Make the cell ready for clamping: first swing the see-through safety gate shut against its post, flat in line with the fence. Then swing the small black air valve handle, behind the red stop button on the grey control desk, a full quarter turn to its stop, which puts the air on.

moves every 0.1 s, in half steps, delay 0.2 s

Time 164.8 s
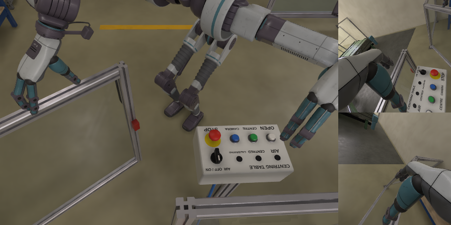C555 R422629353500600499434500425119t521486652i530630654m506630655e391602475 L581606322500600499566501575119t521514652i530370654m506370654e661630392

hold
R501502516498500499500 L490506502498504499500t500497501i500503501m500504500
R505506540496500498500 L474518503494512499500t500493501i500507501m500507500
R506510572495500497500 L452532507489522499500t500490501i500510501m500510500
R509516598493500496500 L436544508485530499500t500489500i500510500m500511500
R509524612491500496500 L428554509483534498500t500490500i500510500m500511500
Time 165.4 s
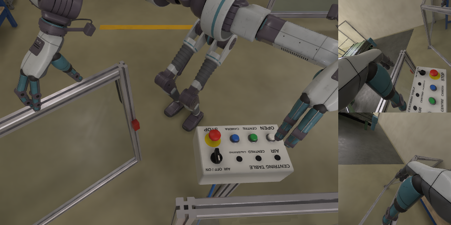C555 R423630360501600497434498425119t521486652i530630654m506630655e387603482 L576609323501600495572503569109t522507653i530378655m506377654e661630393

R510530614491500496500 L429560507482534500500t500490500i500510500m500511500
R511538613492500494500 L434564507482534500500t500489500i500511500m500511500
R513544609494500495500 L436568508482536500500t500489500i500510500m500511500
R513554605494500495500 L440572508482536500500t500488500i500510500m500511500
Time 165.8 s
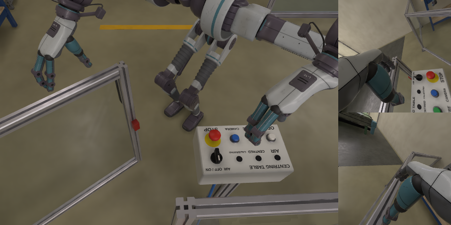C555 R425636383503599489433494426119t521486652i530630654m506630655e377609502 L562621323500599483586509550083t522494653i530391655m506391654e663632395

R513564598494500495500 L445576506482536500500t500489500i500511500m500511500e512502517
R513570580494500495500 L453580505482536500500t500490500i500511500m500511500e512500517
R514570556494500495500 L457584505485536499500t500491500i500511500m500511500e513504515
R514560530 L469580504485532499500t500491500i500506500m500505500e513504518
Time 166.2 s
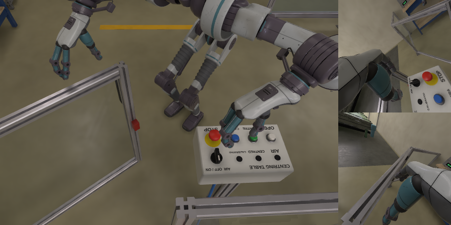C555 R427646400505599484433491426119t521486652i530630654m506630655e372616516 L552633324496596472595512528059t522482653i530403655m506403655e664633397

R512546508499500497500 L479572501487526500500t500493500i500506500m500505500
R507528499498500499500 L488556501490522502500t500498500m500503500
L493540501493516501500t500502500i500502500m500501500
L496522503496508500500t500494499i500506499m500503499
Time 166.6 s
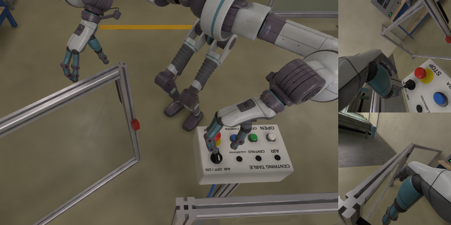C555 R430657406507598481433490426119t521486652i530630654m506630655e370623524 L545649325491593464599512506040t522472653i530412655m506411655e666633400

R500500500 Lt500499500i500501500m500501500
L500502500t500496500i500502500
Lt500501500i500497500
Li500498500
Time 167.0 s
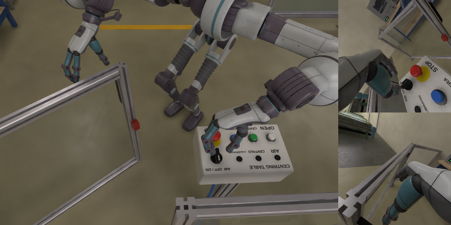C555 R430658405507598480433490427119t521486652i530630654m506630655e370624524 L544652325489592462599513501035t522470653i530416655m506414654e667634401

R506500492
R516500481e505490471
R527502469
R530500462 L501502498
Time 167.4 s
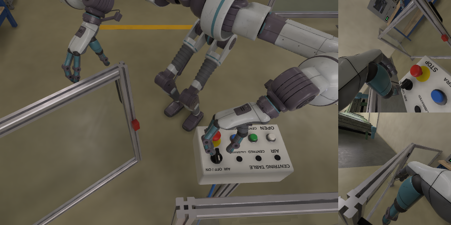C555 R431658404507598480433490427119t521486652i530630654m506630655e370624521 L544652325489592462599513501036t522470653i530414655m506414654e667634401

R536500451
R545500437
R555500420i503502500
R562500408
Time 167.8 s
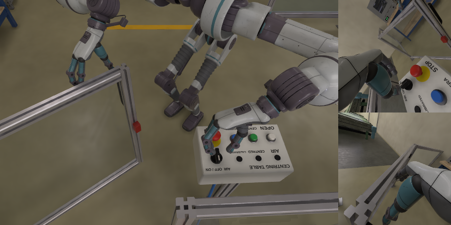C555 R438658395507598480432491427119t521486652i528628654m506630655e373623508 L544652325489592462599512501036t522471653i530414655m506414654e667634401

R563500402i503502500e545488388
R560500398e549486393
R555500398i502502499
R552500396
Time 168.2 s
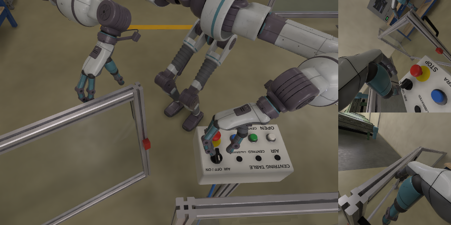C555 R451658375507598481433491427119t521486652i530629654m506630655e381621485 L544653325489592462599512501036t522471653i530414655m506414654e667634401

R548500394
R546500391
R542500389 L500500500
R537500389
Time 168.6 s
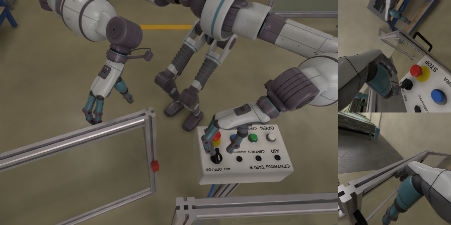C555 R461658354507598482433491427119t521486652i531631653m506630655e394620466 L544653325489592462599512501036t522471653i530414655m506414654e667634401

R531500393
R526498399i500499500
R521498408i499499500
R517498417i499499501
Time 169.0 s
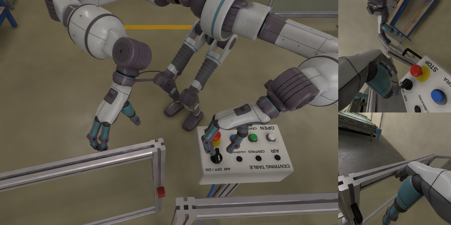C555 R468658332508598482433492426119t521486652i531630653m506630655e407619451 L544653325489592462599512501036t522471653i530414655m506414654e667634401

R512500426
R509500433e546492467
R504500442e543474472
R504498448e537474480
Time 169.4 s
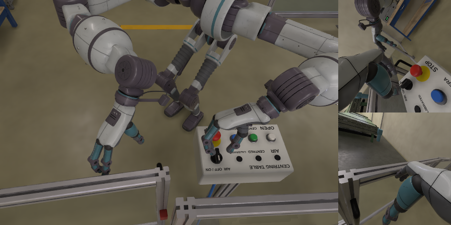C555 R471658318508598482433492426119t521486652i530630653m506630655e416619443 L544653325489592462599513501036t522471653i530414655m506414654e667634401

R502498456
R504500462
R500500469
R500500473
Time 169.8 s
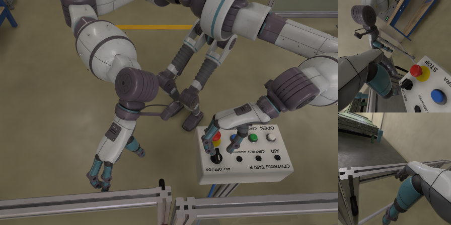C555 R472658307507598481433491426119t521486652i530629654m506630655e426616437 L545653325489592462599513501036t522471653i530414655m506414654e667634401

R500500482
R502500492
hold
hold
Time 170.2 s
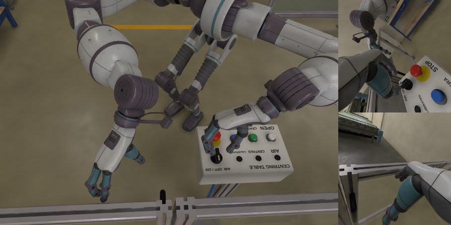C555 R472658303507598481433491426119t521486652i530629654m506630655e430616435 L544653325489592462599513501036t522471653i530414655m506414654e667634401

R498498504 L500504500i500501500
R496494521 L500518500500502500500t500497500i500502500m500503500
R495484542 L500534500t500495499i500504499m500502499e504512504
R489472566 L499540502t500500501i500501500m500501500
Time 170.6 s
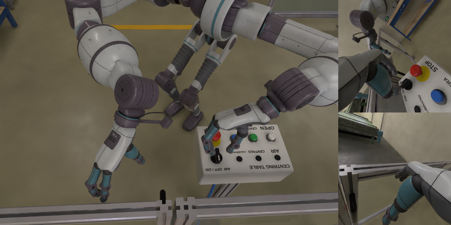C555 R472657304507598481433490427119t521486652i530629654m506630655e428616436 L544654325488592462599513500035t522470653i530415655m506414654e667634401

R483460579 L499538502t500498500i500504500m500503500
R478452585 L499530502t500498501m500504501
R474446583 L499520502t500495500i500505500m500505500
R470444579 L500510500t500496500i500505500m500505500
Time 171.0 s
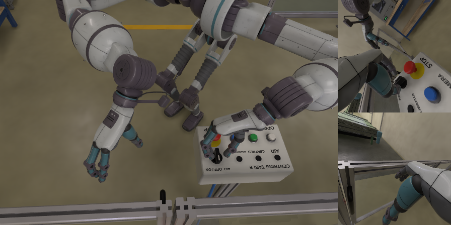C555 R470652317507598479433489427119t521486652i530629654m506630655e420613442 L544661325488592462599513500030t522468653i530418655m506417654e668635402

R467442575 L500506500t500495500i500505500m500505500
R471446564 Lt500496500i500505500m500505500
R475456550 Lt500496500i500505500m500505500
R482468536 Lt499495500i500505500m500505500
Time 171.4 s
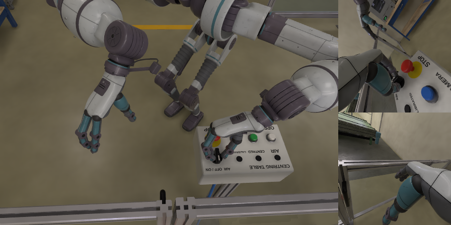C555 R464640333507598479433489427119t521486652i530629654m506630655e408606453 L544663325488592462599513500019t522462653i530424655m506423655e668636403

R486476524 Li500505500m500505500
R494488513 Lt500495500i500506500m500505500
Lt500497499i500503499m500501499
R500500500 Lt501486495i500509496m500504497
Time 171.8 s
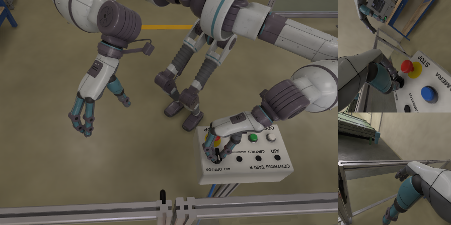C555 R460634339507598480433490427119t521486652i530629654m506630655e403603460 L544663325488592462599513500010t521458654i530428655m506428655e668636403

Lt503475491i500515493m500507496
Lt503471489i499519492m500509496
hold
Lm501510496
hold
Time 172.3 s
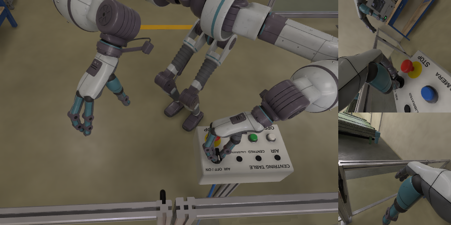C555 R460634340507598480433490426119t521486652i530629654m506630655e402602460 L544663325488592462599513500006t521456653i529430654m506429654e668636403

L500498500500502500500
L503498499500514500500
L503498499500528500500
L505498498499538502500
L505498498500540500500
L505498498500540500500
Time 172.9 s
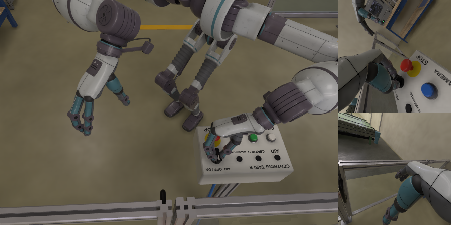C555 R460634340507598480433490426119t521486652i530629654m506630655e403602460 L544663325484592464598512487006t522456653i529429655m506431654e667636401

L504498497502542501500i501521491m500508496
L505498498502542501500
L505498498500542500500
L505498498501542498500
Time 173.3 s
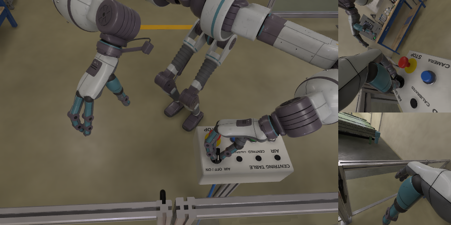C555 R460634340507598480433490426119t521486652i530629654m506630655e403602460 L545663325473592470591513460006t523456653i530428655m506431654e664636396

L505498498501542498500
L505498498501542498500
L506498496501542498500t500474489
L506498496501542498500
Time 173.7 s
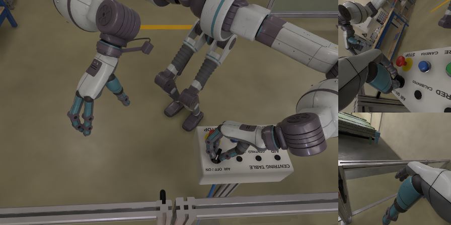C555 R460634340507598480433490426119t521486652i530629654m506630655e403602460 L545663324466592479575513435006t523456653i532429655m506430654e658635389

L506498496501540498500
L506498496501540498500
L506498496499542497500
L504498496499542497500
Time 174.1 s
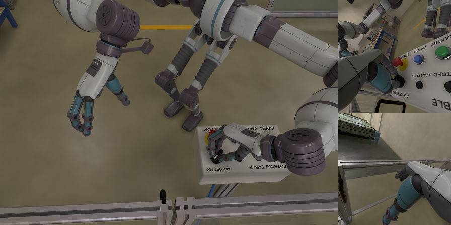C555 R460634340507598480433490426119t521486652i530629654m506630655e403602460 L545663324461592490553513416006t523455653i532429655m506430654e651632381

L505498494499542497500
L505498494501542498500
Re498500499 L505498494501542498500e455496464
L505498494499540497500
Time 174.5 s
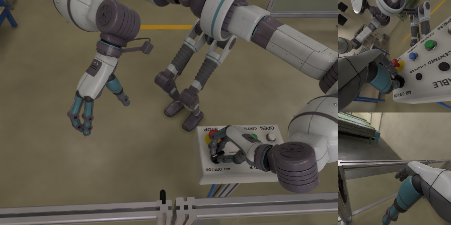C555 R460634340507598480433490426119t521486652i530629654m506630655e403602460 L545663324460591502526513404006t523455653i532429655m506430654e642629374

L505498494499540497500
L505496494499532497500
L505498494499526497500
L504498496499522497500
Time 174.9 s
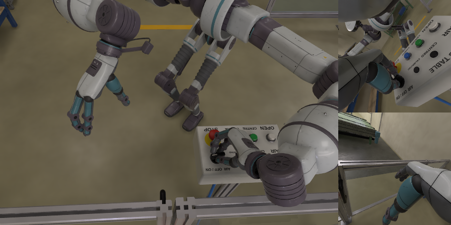C555 R460634340507598480433490426119t521486652i530629654m506630655e403602460 L545663324461591512502513401006t523455653i532429655m505430654e636629369

Re500502500 L504498496498520499500e481476488
Re500504500 L504498496498516499500e484460492
L506496496497514496500t499475490i497523490e484450496
L507496495497514496500e484452496
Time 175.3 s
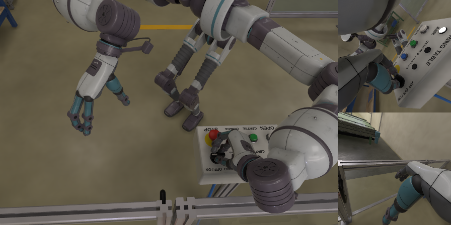C555 R460634340507598480433490426119t521486652i530629654m506630655e402602460 L545663323464591519484513402006t523455652i532428655m505430654e630624365

L507496495499512497500e487462498
Le492478498
hold
hold
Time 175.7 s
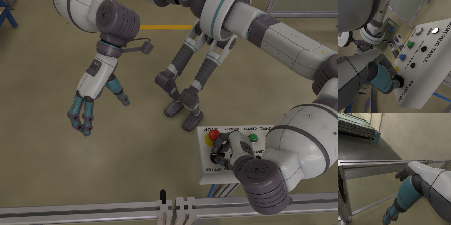C555 R460634340507598480433490426119t521486652i530629654m506630655e403603460 L545664323466592521476513404006t522455652i527427655m505431654e628618365

L506494496
L504496497498504499500e496486500
L504496497498512499500t499475490e483456498
L504494496498516499500e478438500
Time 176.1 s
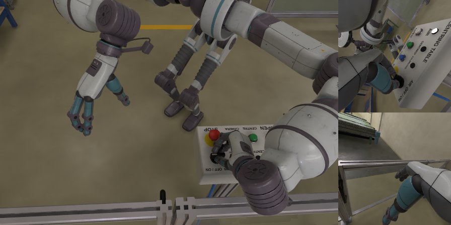C555 R460634340507598480433490426119t521486652i530629654m506630655e402603460 L545664323466592522475513404006t522455652i527427655m505431654e627617365

L505494494498516499500e476444499
L507494495499512497500e484464501
Lt497476491i503526490m501507497e489482499
hold
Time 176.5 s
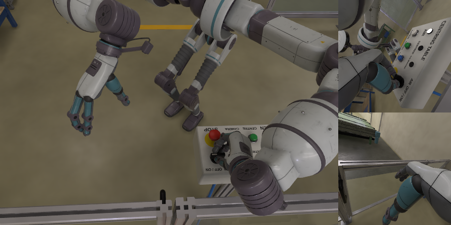C555 R460634340507598480433490426119t521486652i530629654m506630655e402603460 L545664323468592524466513407006t523455652i526426655m505432654e623607365

Lt502474490i501523491
hold
L507498495500498500500t500484494i497513495m500503498
L501498498498488499500t500499500i501502500m500501500
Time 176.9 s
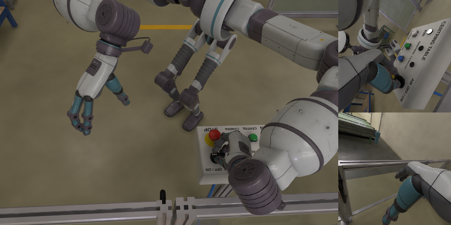C555 R460634340507598480433490426119t521486652i530629654m506630655e402603460 L545663323469592525465513407006t524455653i530425656m506432654e623606365

L500498500498484499500t500501500i502500500m500500499
L500496500t500502500i501499500m500500499
L499486497i501499499m500500499
L497468496t500501500i501499500m500499500
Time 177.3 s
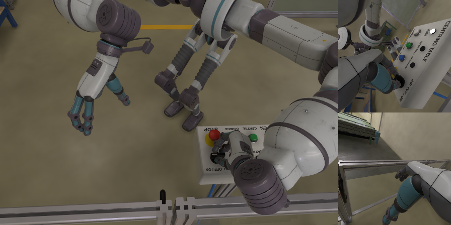C555 R460634340507598480433490426119t521486652i530629654m506630655e402603460 L545663323467592522472513405010t524457653i532423657m506430654e625607366

L499448502496494503500t500503500i502498500m500497500
L503430513488486510500t499506500i501495499m500492501
L504420522483480516500t498504500i498500499m500495501
L505418536479476521500t498505500i497499499m500493501
